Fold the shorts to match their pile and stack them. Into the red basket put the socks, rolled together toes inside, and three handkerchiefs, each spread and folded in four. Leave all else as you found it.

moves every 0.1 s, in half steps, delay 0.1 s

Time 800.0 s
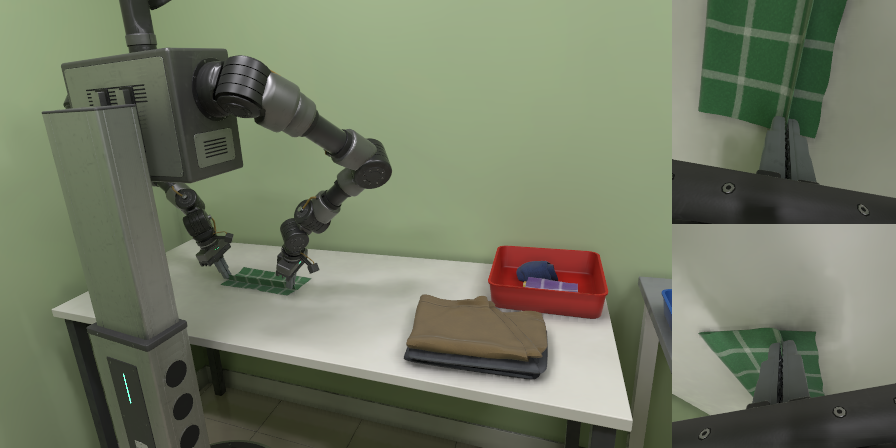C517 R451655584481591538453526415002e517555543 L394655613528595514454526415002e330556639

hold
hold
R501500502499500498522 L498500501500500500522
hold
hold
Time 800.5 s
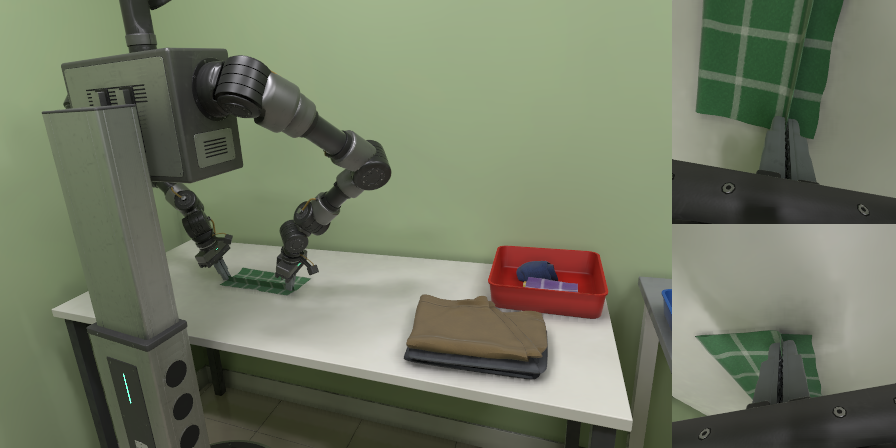C517 R451656583481591538453526415002e516555544 L394656612528595514453526415005e329556639

R500498500 L502498499
hold
hold
R499500498 L500500497
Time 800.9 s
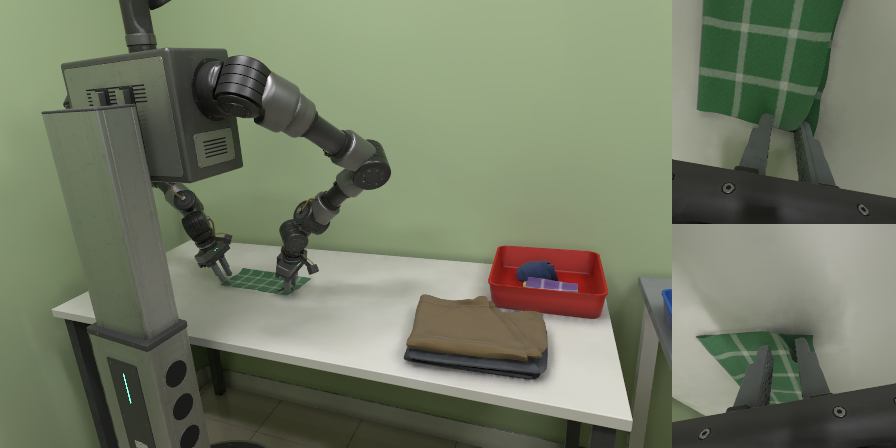C517 R451656583482591538453526415024e517555543 L394656612528595514453526415024e329556639

R492498491 L494498490
R489496481e502512480 L489498481
R487496475e502518472 L485496476
R485496473e502518472 L487496475
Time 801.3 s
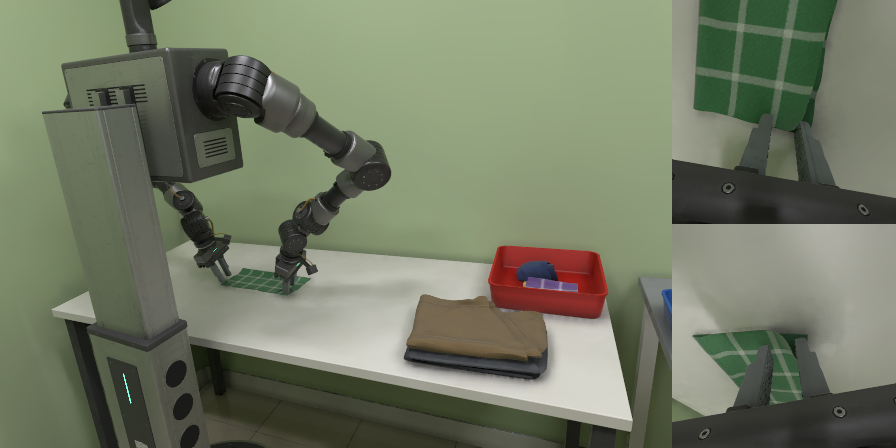C517 R450655581482591537454526415024e517557540 L393656610528595514453526415024e328556638

R487496475 L485496473
R486494478 L488494476498500501500
R491476484493502498500 L490476485497498505500
R494456490487502497500 L495456491494498508500e518476519
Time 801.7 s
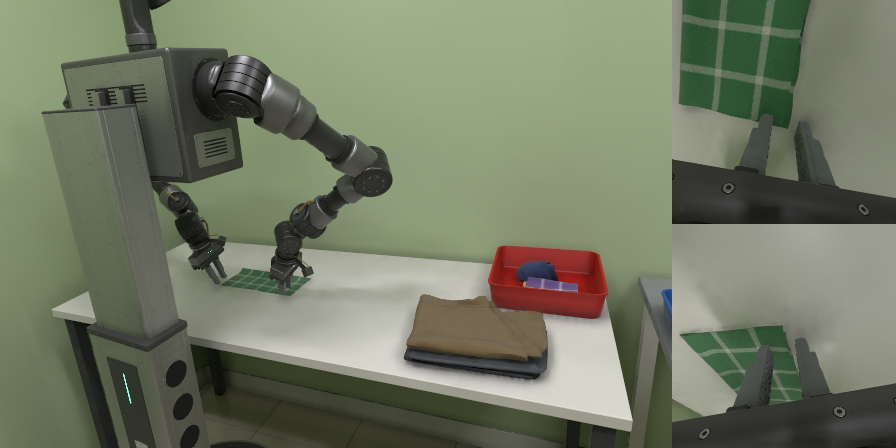C517 R447655577482591538454526415024e517559538 L390655605527595514453526415024e327557637

R499442498483504496500 L499442498492498509500
R500446497483502496500 L499444498491500511500
R503464500489502496500 L498464501
R503484500 L498486501498500504500
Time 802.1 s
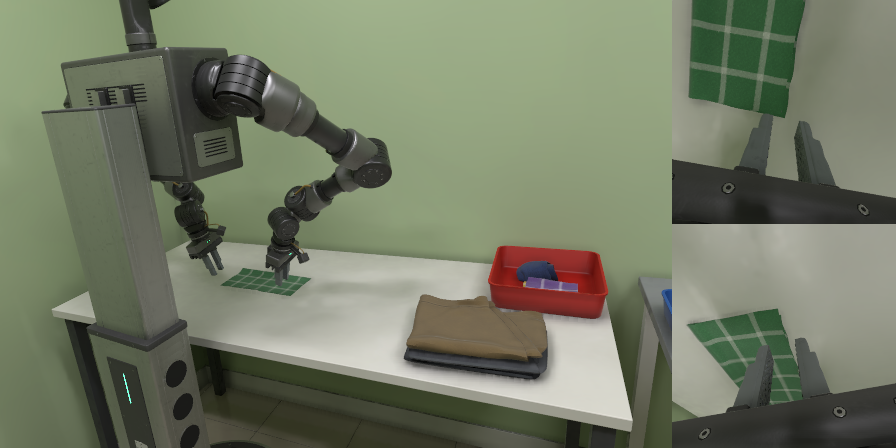C517 R447644575484595529452518414024e518552545 L389644604522597508453518414024e332551642

hold
L502498499
hold
hold
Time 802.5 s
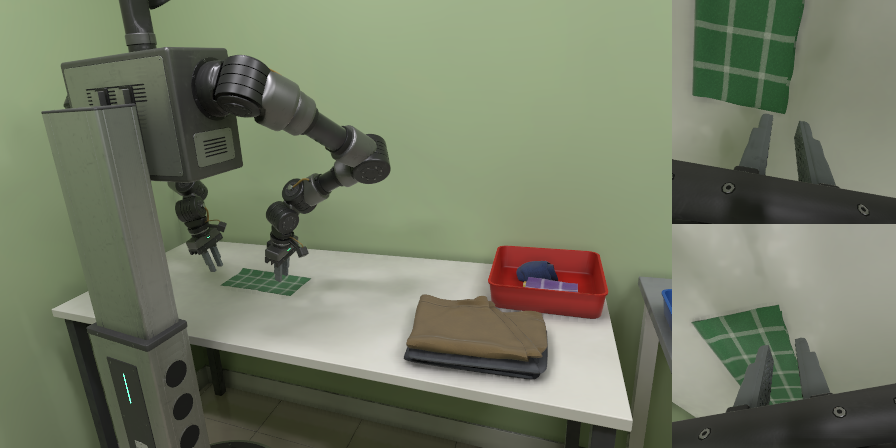C517 R447643575485595528452517414024e517552546 L389643604521597508453517414024e332551642

hold
R504498507496486498540 L504498502496486501540
R506496516492474496540 L508494501493474501540
R506494523492466496539e493464545 L513494503491468502540
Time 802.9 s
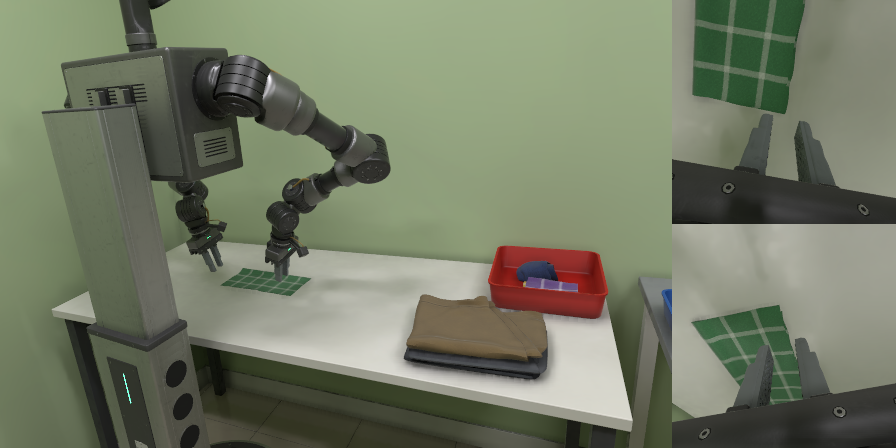C517 R447643576485595526455517413029e517551546 L390643604520598508455517412024e333551642

R508494525492464496500e492464543 L513494503491466502534
R509494524490464498500 L513494503491466502500
R511494522489466496500 L511494501493466501500
R510494521490466498500 L511494501493466501500
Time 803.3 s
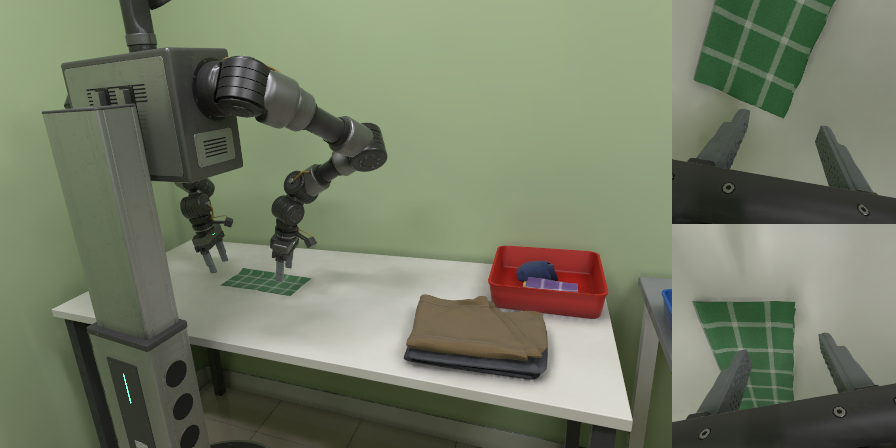C517 R449642581482597515480511403068e515543556 L392642605517598506479510403067e337552642

R508492522492464496500 L511494501491466502500
R508492522492464496500 L513494503491468502500
R509494524491466495500 L513494503491468502500e520496502
R509494524490466498500 L513494503491466502500e518496503
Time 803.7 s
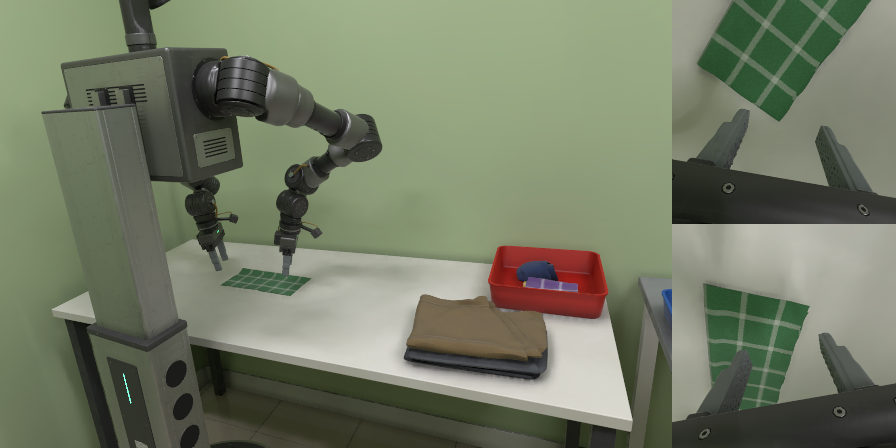C517 R451640585481598505504506400068e511538563 L395640605515599504502504400067e340552642

R509494524490466498500 L513494500493466501500e516498500
R503498526495464497500 L516498497494466500500
R498502528499462496500 L519502497499466498500
R494504531502462496500 L520504496502464499500
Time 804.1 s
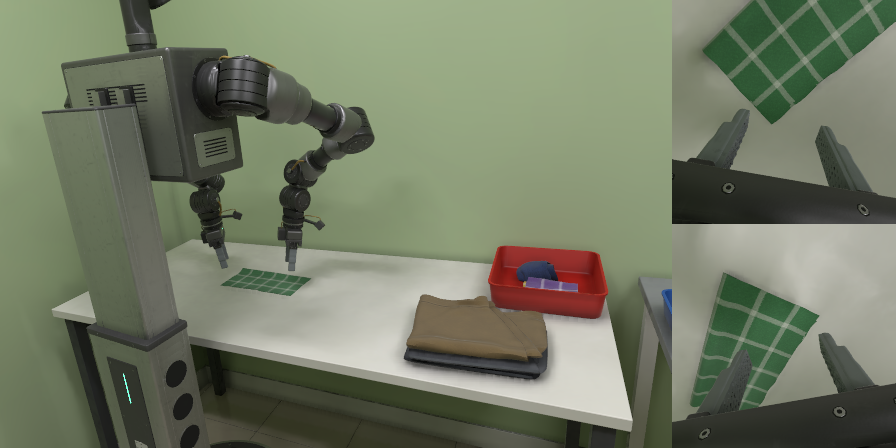C517 R452640590483598496525500403068e507535568 L397640605514599503522500402067e342552642

R496504532503462497500 L522504498502464499500
R494506531503462497500 L523504496502464499500
R494506531500462497500 L522506498502466499500
R494504534500462497500 L522504495500466497500
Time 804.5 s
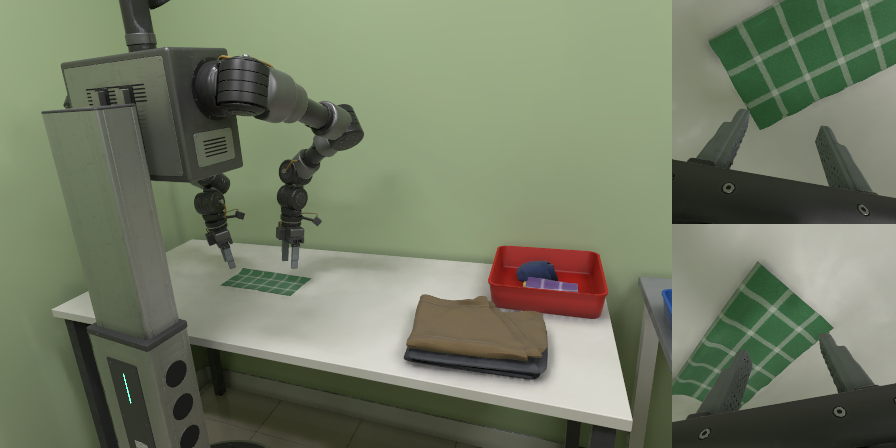C517 R451641596486599493550501413068e500533574 L401641605513599507545500411067e347555639

R496504532502460496500 L520506496500464497500
R496504532503462497500e464500520 L520504496502464499500e532510489
R490506532503462497500e460504518 L525506495502466499500e538510486
R477516535502466499500 L532514489502468499500
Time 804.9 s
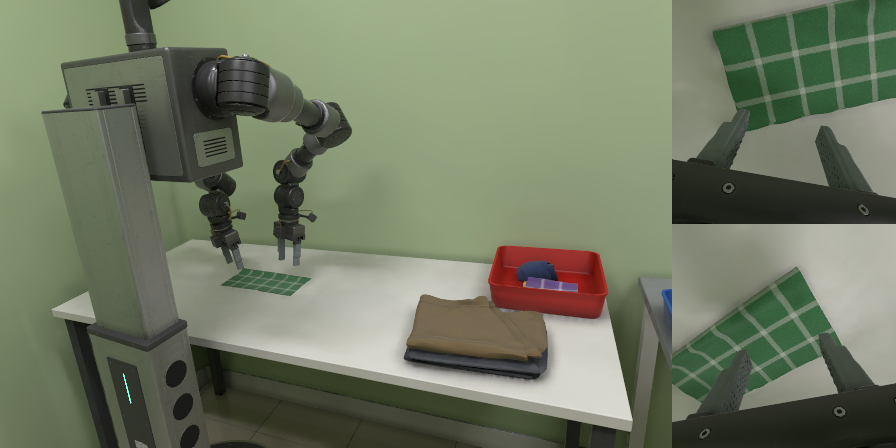C517 R450642603491599491573500432068e490533580 L406642604513599511568500426067e354558636

R458524538502470499500 L541524481502468499500
R447530542500472500500 L546530477500468500500
R445530541500474500500e411536512 L546530477500472500500
R455530533502482499500e425544501 L539532481500478500500
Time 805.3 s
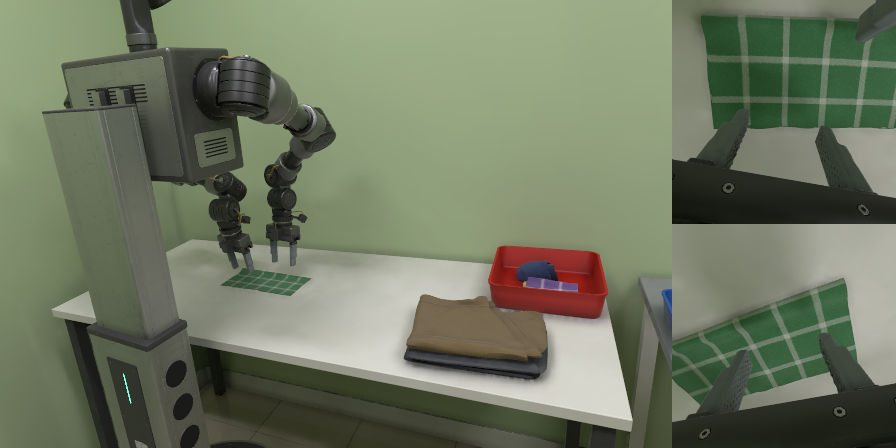C517 R442647611493599489586500449068e474537584 L414647601510599514582500443067e363563629

R464532522502492499500e438544492 L534532482500484500500
R472534516502496499500e441538492 L530532483500486500500
R473532515e441534492 L528528484500488500500
R482520510500498500500e458522493 L518520490502492499500e509518477
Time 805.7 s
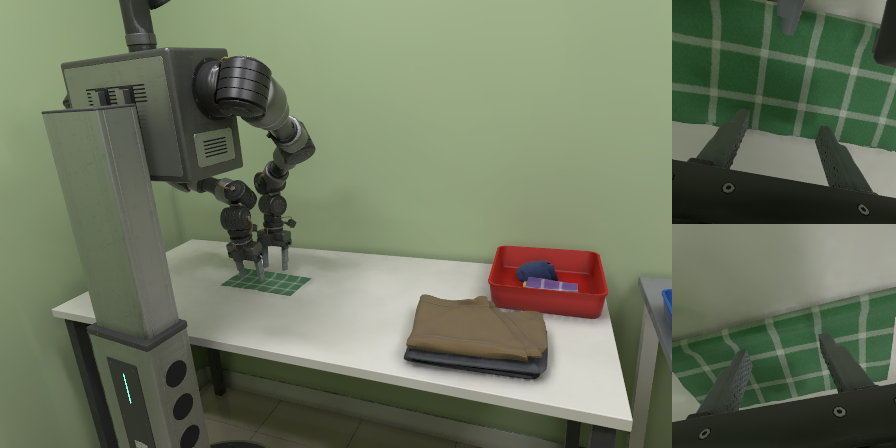C517 R435652615494599489589500454068e465543583 L420652597508599515588500452067e368566624

hold
hold
hold
hold
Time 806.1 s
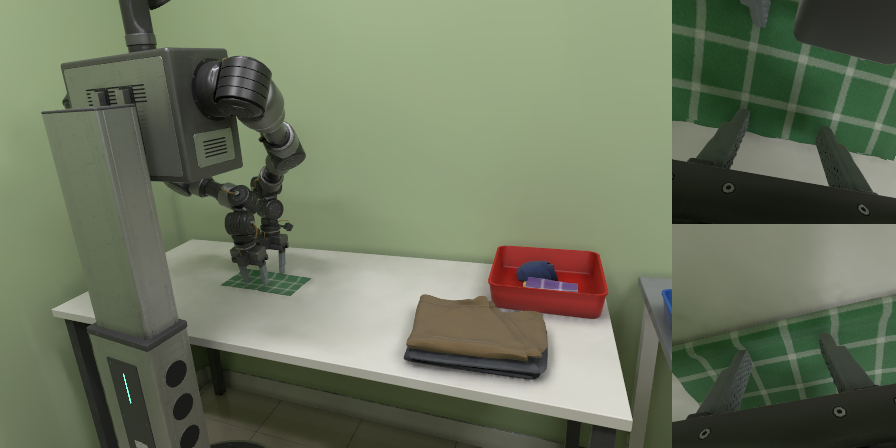C517 R433655616494599489589500455068e459546582 L422655596508598516589500455067e369568622

hold
R500508503 L500506500
R500516503 L500514503e491512492
R498522501 L501520502e487516488
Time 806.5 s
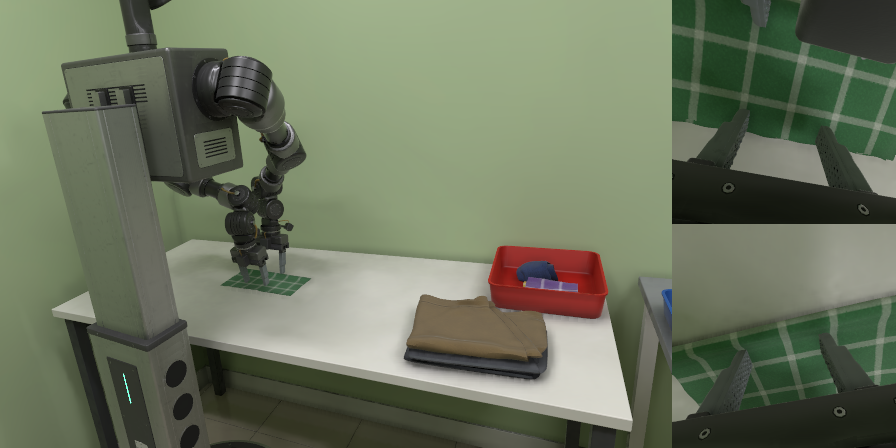C517 R433655616494599489589500455068e459547582 L422655596508598516589500455067e369568621

R500520500 L501520502e486516486
R501512502 L501512502e491508492
hold
hold
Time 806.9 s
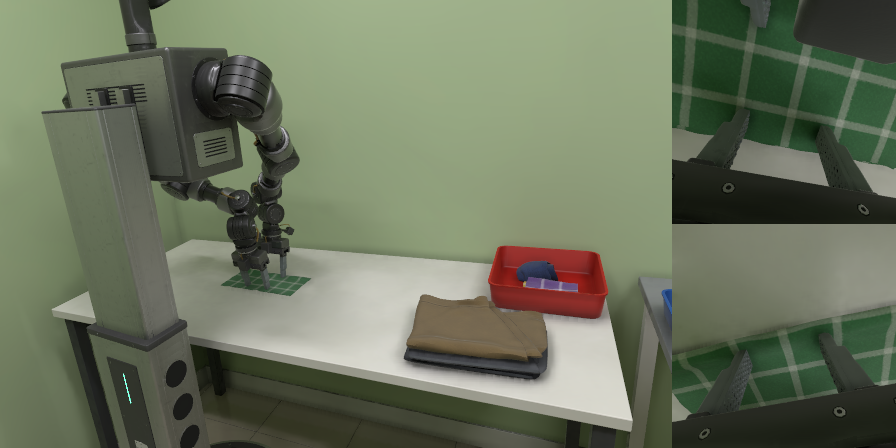C517 R433659617494599489589500455068e454549580 L423658597508598516589500455067e367571619

hold
R500500500500500500490 L500502500500500500490
R500500500500500500490 L500502500500500500490
R500500500500500500490 L500502500500500500490
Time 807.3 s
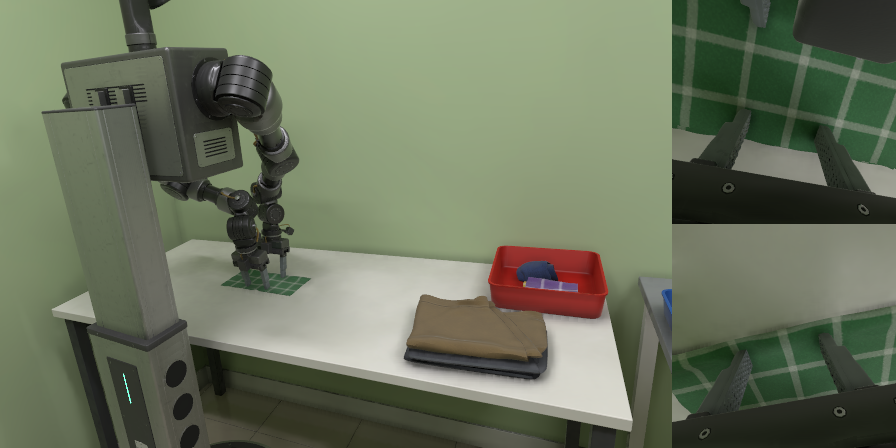C517 R433659617494599489589500455068e454549580 L423658597508598516589500455058e367571619

R500502500500500500490 L500502500500500500490
R500502500500500500490 L500502500500500500490
R500500500500500500490
L500502500500500500503
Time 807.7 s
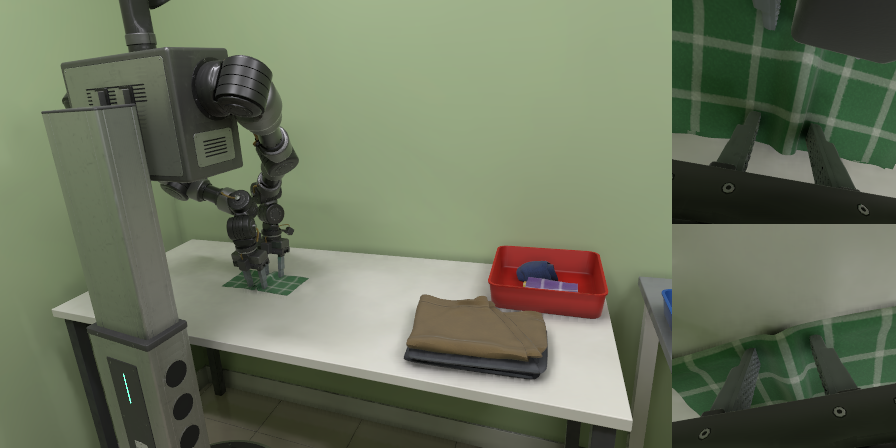C517 R433659617494599489589500455048e454550580 L423658597508598516589500455047e367571619

hold
hold
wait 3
R500500500500500500490 L498502501500500500490
R500500500500500500490 L499502498500500500490
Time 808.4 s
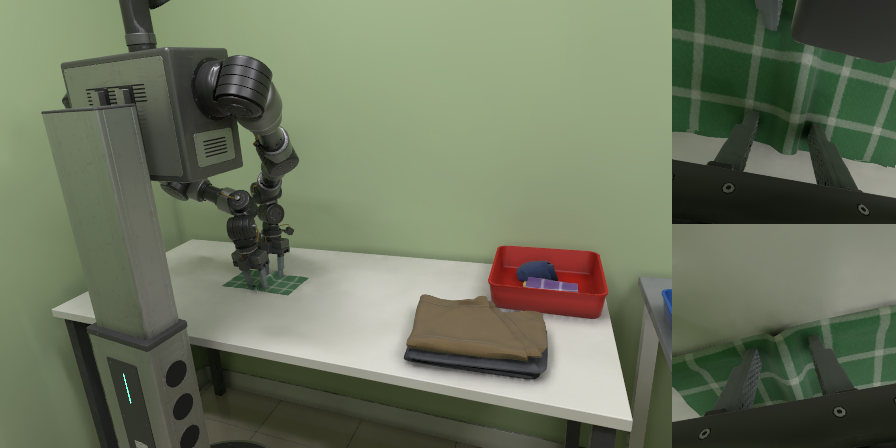C517 R433659617494599489589500455048e454549580 L423658597508598516589500455050e367571619

R500500500500500500490 L500502500500500500490
R500502500500500500492 L500502500500500500490
L500502500500500500490
L500502500500500500490
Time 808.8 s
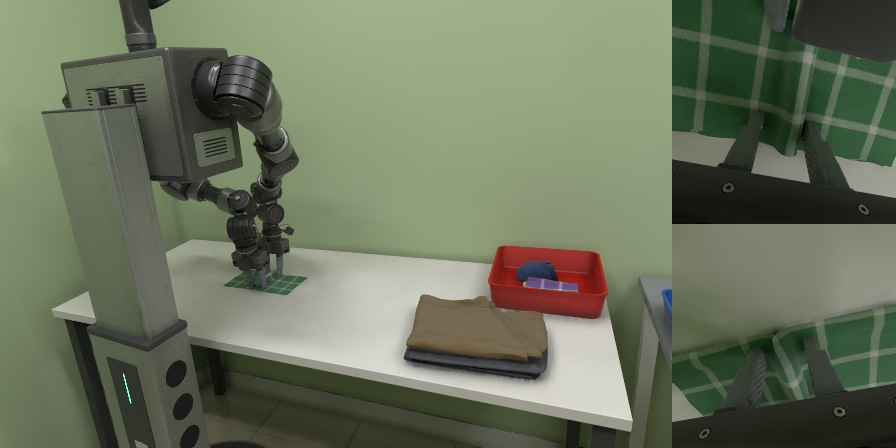C517 R433659617495599489589500455030e454550580 L423658597508598516589500455040e367571619

hold
hold
L500502500500500500503
hold
R500500500500500500503
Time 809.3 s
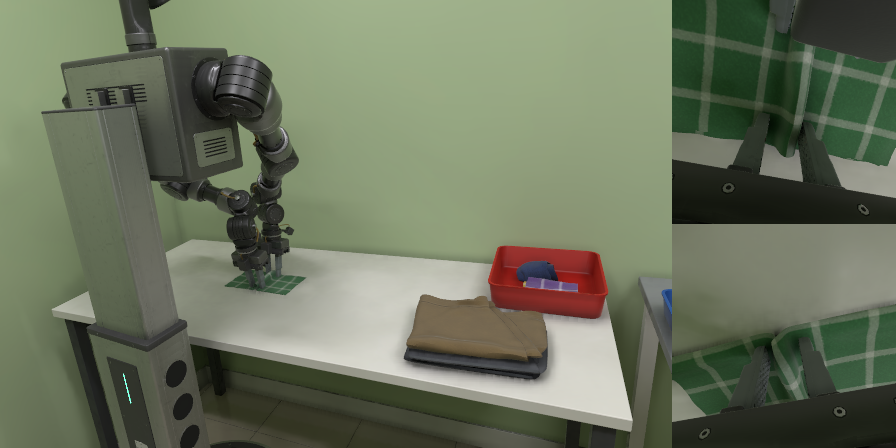C517 R433659617495599489589500455030e454550580 L423658597508598516589500455031e367571619

hold
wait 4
R500500500500500500490 L500502500500500500490
R500500500500500500490 L500502500500500500490
R500500500500500500490 L500502500500500500490
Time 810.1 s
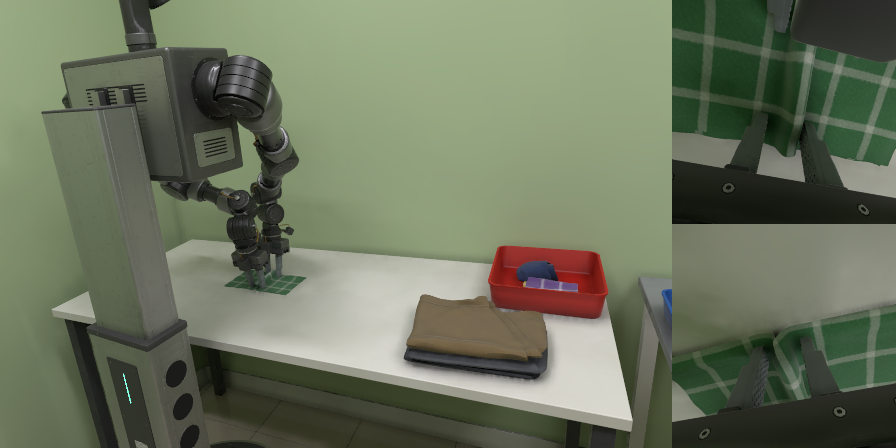C517 R433659617495599489589500455033e454549580 L423658597508598516589500455033e367571619

R500502500500500500490
L500502500500500500490
L498502501500500500490
L498502501498500501497
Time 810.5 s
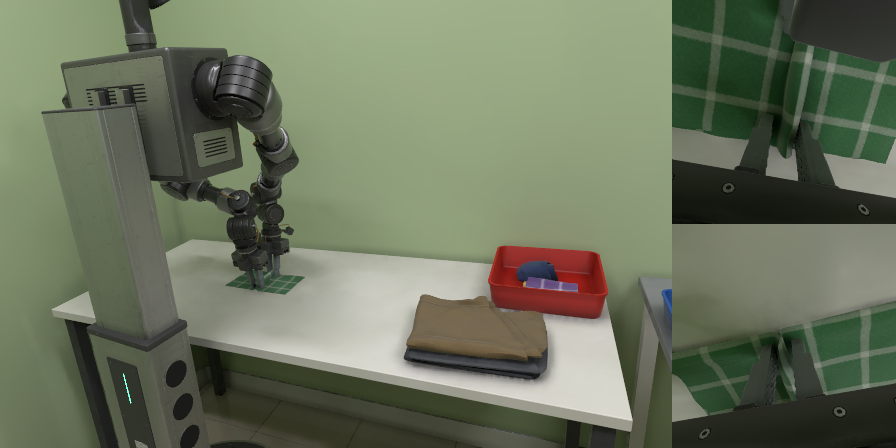C517 R433659617495599489589500455017e454550580 L423658596508598516589500455014e367571619

hold
L500502500500500500500
hold
hold
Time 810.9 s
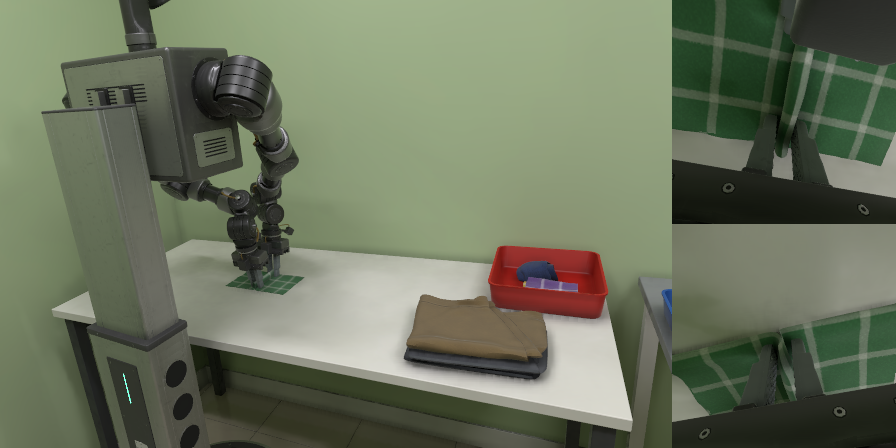C517 R433659617495599489589500455017e454550580 L423658597508598516589500455016e367571619

hold
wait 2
R500500500500500500492 L500502500500500500492
R500498500500500500492 L500500500500500500492e493508495
R500498500500500500492e506506498 L500500500500500500493
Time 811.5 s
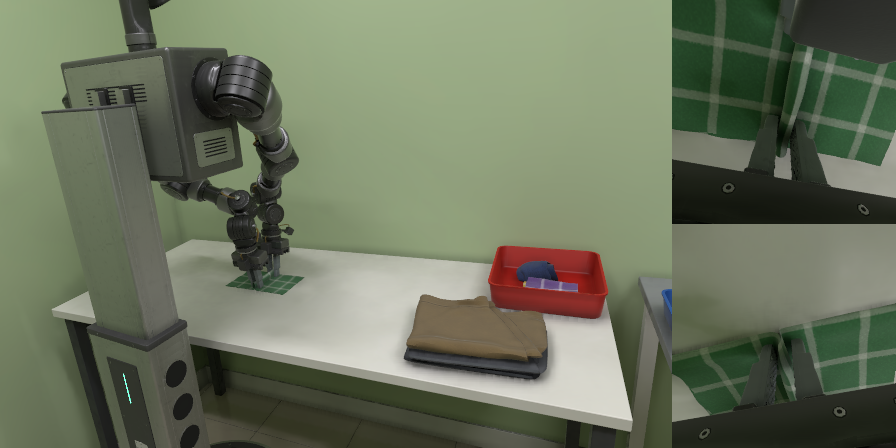C517 R433659617495599489589500455010e454549580 L423658597508598516589500455008e367571619

R500500500500500500495e503504495
Re499502496
L499500498500500500495
hold
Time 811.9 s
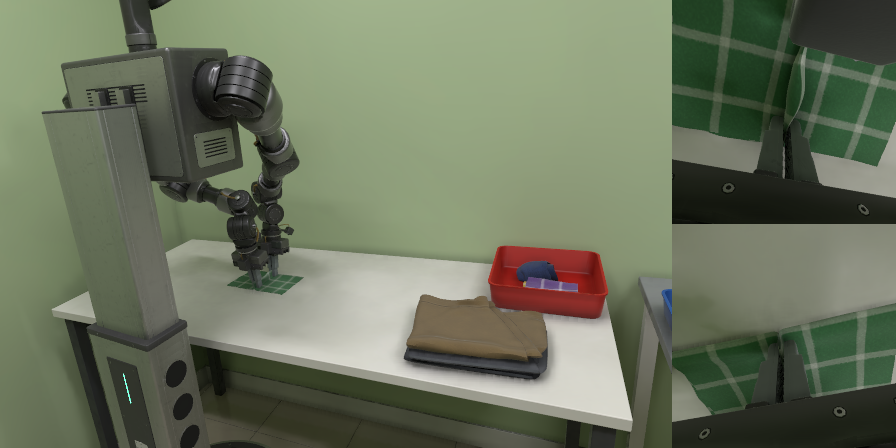C517 R433659617495599489589500455003e454550580 L423658597508598516589500455003e366572619

hold
hold
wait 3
R500490500 L500492500499500498500
R500482500 L501484502499502498500
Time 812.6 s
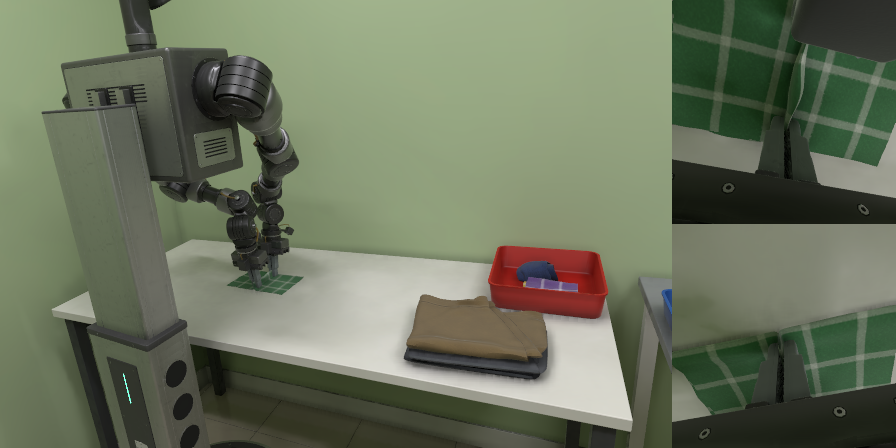C517 R433658617495599489589500455003e455550580 L423658596508598516589500455003e366572619

R503476500 L501476502499502498500
R502478499 L500478500499502498500
R500484500 L500486500
hold
